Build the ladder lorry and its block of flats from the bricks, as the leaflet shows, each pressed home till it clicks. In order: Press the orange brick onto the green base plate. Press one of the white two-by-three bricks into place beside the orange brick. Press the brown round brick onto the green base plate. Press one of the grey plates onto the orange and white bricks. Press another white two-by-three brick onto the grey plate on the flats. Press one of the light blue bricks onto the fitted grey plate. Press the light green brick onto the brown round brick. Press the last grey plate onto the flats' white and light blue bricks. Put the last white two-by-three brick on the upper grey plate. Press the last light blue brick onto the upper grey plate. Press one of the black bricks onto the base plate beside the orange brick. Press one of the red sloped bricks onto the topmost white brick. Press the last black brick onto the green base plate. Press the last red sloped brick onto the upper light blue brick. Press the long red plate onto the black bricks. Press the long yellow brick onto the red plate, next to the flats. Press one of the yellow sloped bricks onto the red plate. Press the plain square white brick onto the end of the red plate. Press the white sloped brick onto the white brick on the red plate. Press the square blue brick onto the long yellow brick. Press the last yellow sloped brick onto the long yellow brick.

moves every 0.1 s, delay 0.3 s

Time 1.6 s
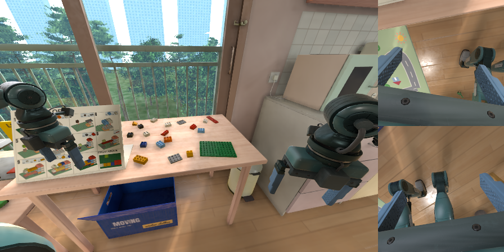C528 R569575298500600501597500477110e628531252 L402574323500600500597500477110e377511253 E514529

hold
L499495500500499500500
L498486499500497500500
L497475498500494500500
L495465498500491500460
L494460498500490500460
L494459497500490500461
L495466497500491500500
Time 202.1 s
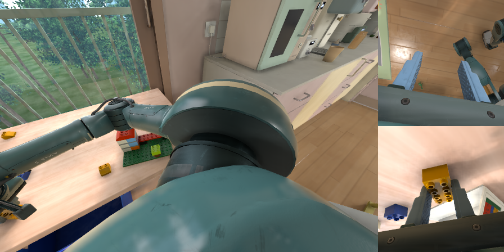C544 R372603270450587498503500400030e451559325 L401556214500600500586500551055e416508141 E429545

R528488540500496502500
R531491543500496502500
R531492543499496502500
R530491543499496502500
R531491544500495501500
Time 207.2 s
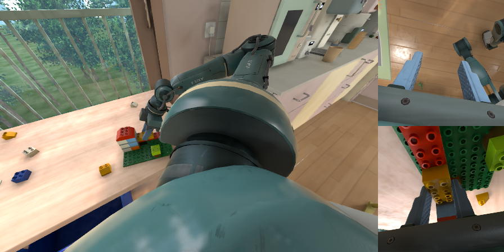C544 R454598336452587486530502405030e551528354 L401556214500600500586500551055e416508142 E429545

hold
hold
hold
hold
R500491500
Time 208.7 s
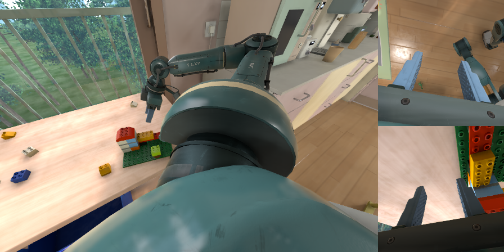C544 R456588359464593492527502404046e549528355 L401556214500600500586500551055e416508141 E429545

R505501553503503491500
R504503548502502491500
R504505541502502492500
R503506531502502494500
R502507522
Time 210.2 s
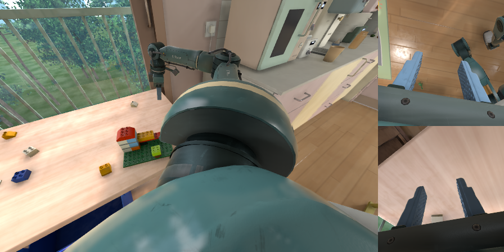C544 R460590399487599498519501402046e531540361 L401556214500600500586500551055e416508141 E429545

B541533534
R500500500 B543535535
B543535535
B540533533
B536529530
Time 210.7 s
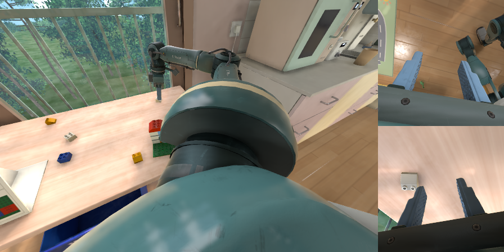C544 R460591399487599498519500402046e536540362 L401556214500600500586500551055e418508144 E429545

B528523524
B520516517
B510508508
B507504505
B513506509
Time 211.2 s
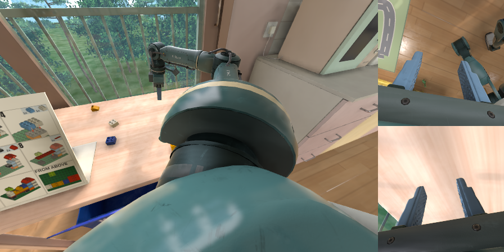C544 R460591399487599498519501402046e534540362 L401556214500600500586500551055e417508143 E429545

B527513519
B541520528
B550525535
B555527538
B556528539
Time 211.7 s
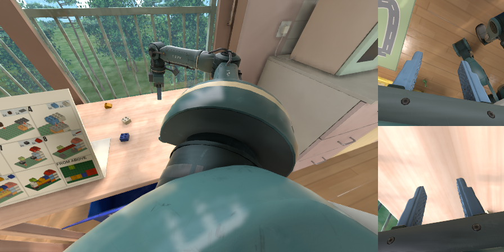C544 R460590399487599498519501402046e531539362 L401556214500600500586500551055e416508141 E429545

B554527537
B548524533
B538518527
B525512518
B512506509
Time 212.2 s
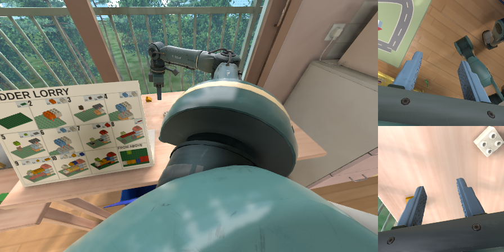C544 R460591399487599498519500402046e532540362 L401556214500600500586500551055e416508141 E429545

hold
hold
hold
hold
hold
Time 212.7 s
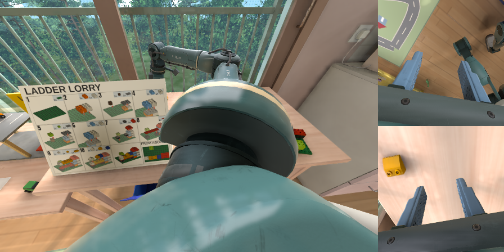C544 R460590399487599498519501402046e531540362 L401556214500600500586500551055e416508141 E429545

hold
R501502507500500499500
R502504516500501497500
R502506525501502496500
R503508531501502494500
R503510534501502494500
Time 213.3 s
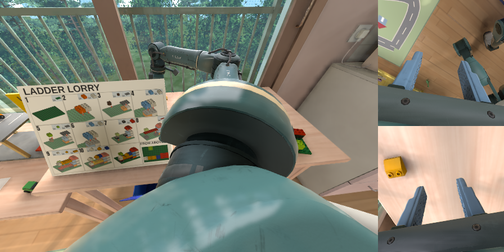C544 R460591401488599498519500402046e529541362 L401556214500600500586500551055e416508142 E429545

R503511532501502494500
R503510525501501495500
R502508518501501496500
R501506511
R500504506
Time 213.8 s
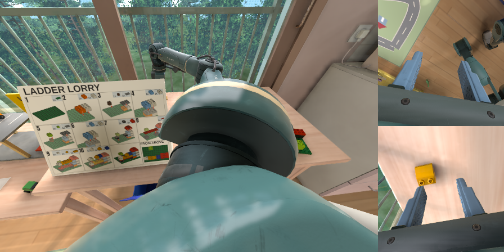C544 R461595415497600499516499401046e517546363 L401556214500600500586500551055e416508141 E429545

R500503502
hold
hold
hold
hold
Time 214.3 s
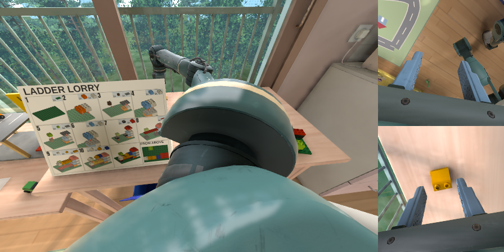C544 R462598420500600500515500401046e510547363 L401556214500600500586500551055e416508141 E429545

hold
R501500500
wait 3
R500504499
R500508499
R500513500
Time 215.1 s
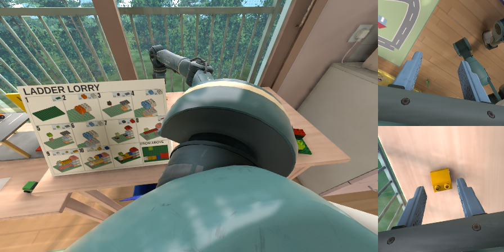C544 R462598420500600500515500401046e510547363 L401556214500600500586500551055e416508141 E429545

R500515500
R500515500
R500511500
R500508500
R500505500
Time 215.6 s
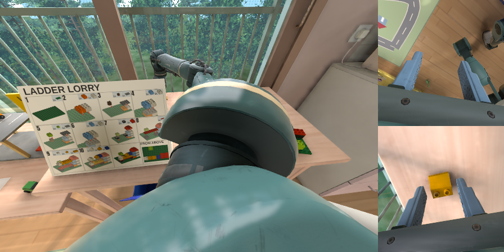C544 R462604420500600500515500401046e510549362 L401556214500600500586500551055e416508141 E429545

hold
R500500500
R500500500500500500460
R500500500500500500460
R500500500500500500460
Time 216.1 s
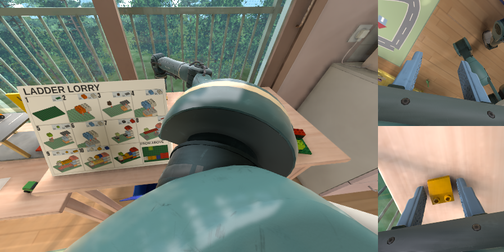C544 R462607420500600500515500401046e510550362 L401556214500600500586500551055e416508141 E429545

R500499500500500500466
hold
hold
hold
hold
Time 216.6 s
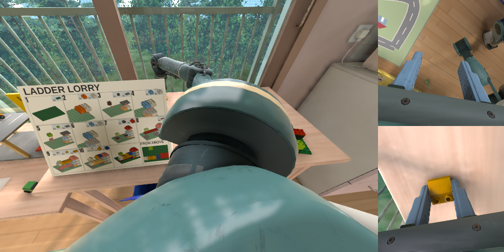C544 R462607420500600500515500401030e510550362 L401556214500600500586500551055e416508141 E429545

R500492500
R500482498
R498472490
R496468480
R494465470
R493463465
R492463462
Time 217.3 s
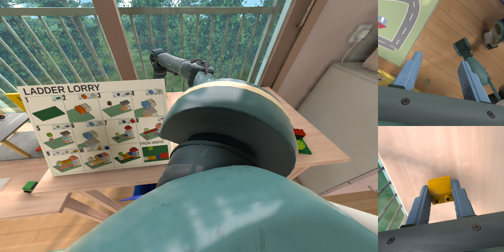C544 R462598417500600500515500401030e514546363 L401556214500600500586500551055e416508141 E429545

R492462461
R492463460
R492463460
R492464460
R492464461
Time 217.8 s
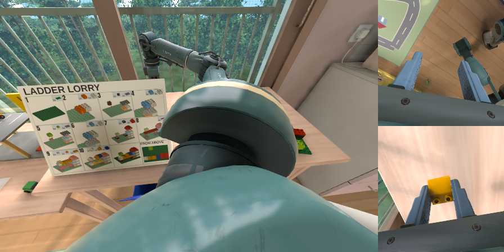C544 R459579399500600501515501401030e522542363 L401556214500600500586500551055e416508141 E429545

R492469464e494491501 Le500500500
R492474468e496484500 Le500500500
R494480473e498483499
R496485477e499487499
R497492483e500492499
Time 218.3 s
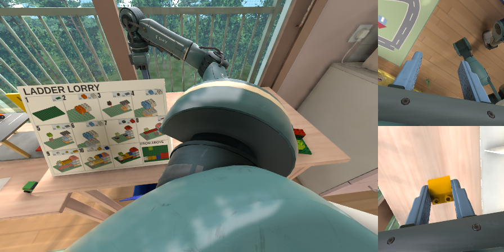C544 R455563381500600501515501401030e521539363 L401556214500600500586500551055e416508141 E429545

R498499490
R499502495
hold
hold
hold
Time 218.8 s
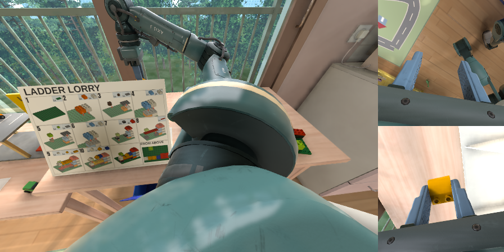C544 R453557370500600500515500401030e521534363 L401557214500600500586500551055e416508141 E429545

B496498494
B487494479
B476489461
R502500501 B466485446
B460483436
B458483432
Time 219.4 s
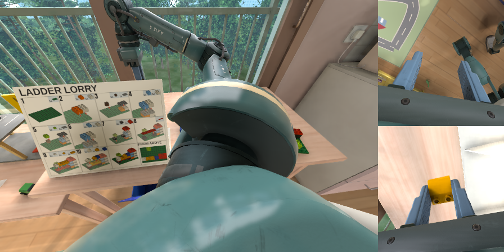C544 R453557370501600500515500401030e525534363 L401557214501600500586500551055e417508144 E429545

B460484435
B466486445
B475489459
B486493476
B494496488
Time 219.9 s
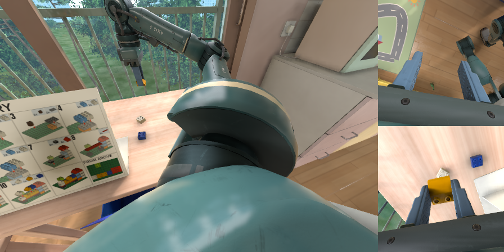C544 R453557370500600500515500401030e521534363 L401556214500600500586500551055e416508141 E429545

B493493484
B484485468
B474477450
B468472439
B466470434
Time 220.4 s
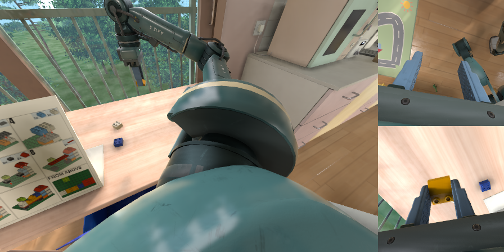C544 R453557370501600501515500401030e525534364 L401557214501600500586499551055e417508144 E429545

B466471435
B470474441
B477480454
B486488472
hold
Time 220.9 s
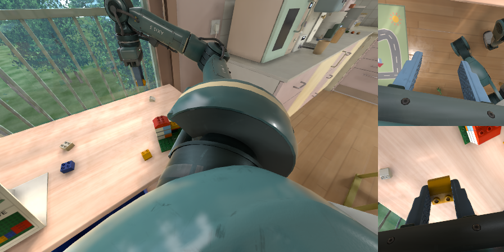C544 R453557370500600500515500401030e521534363 L401556214500600500586500551055e416508141 E429545

hold
hold
hold
hold
hold
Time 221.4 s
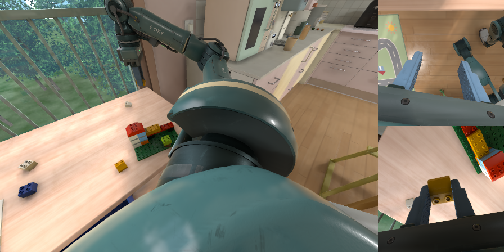C544 R453557370500600500515500401030e521534363 L401557214500600500586500551055e416508142 E429545

hold
R504506497500498500500
R509513493500496500500
R514521489500494500500
R518527486500492500500
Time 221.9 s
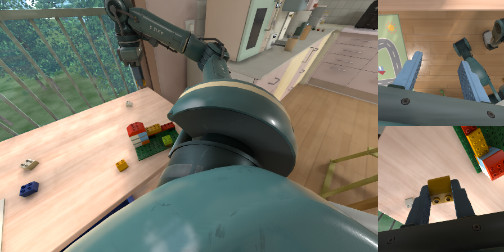C544 R454558369500600500516500401030e522534363 L401556214500600500586500551055e416508141 E429545

R521533483499490500500
R523536481499489500500
R524537481499489500500
R524537481500489500500
R522535483500490500500
